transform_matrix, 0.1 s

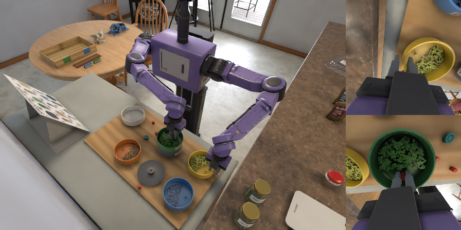R 423 211 83, 1 0 -100, -1 -100 0, 14. L 458 458 50, 0 1 -100, 0 -100 -1, 24. Base. Camera 930 533 878, -57 -38 -73, -57 82 2
right matrix: 1.000 -0.005 0.007 0.423 -0.005 -1.000 0.004 0.211 0.007 -0.004 -1.000 0.083; gripper: 0.014
left matrix: 1.000 -0.001 0.001 0.458 -0.001 -1.000 0.006 0.458 0.001 -0.006 -1.000 0.050; gripper: 0.024
base: 0.000 0.000 0.000

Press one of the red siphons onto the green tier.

right matrix: 1.000 -0.006 0.000 0.424 -0.006 -1.000 -0.002 0.212 0.000 0.002 -1.000 0.080; gripper: 0.000
left matrix: 1.000 -0.001 -0.001 0.460 -0.001 -1.000 0.005 0.459 -0.001 -0.005 -1.000 0.049
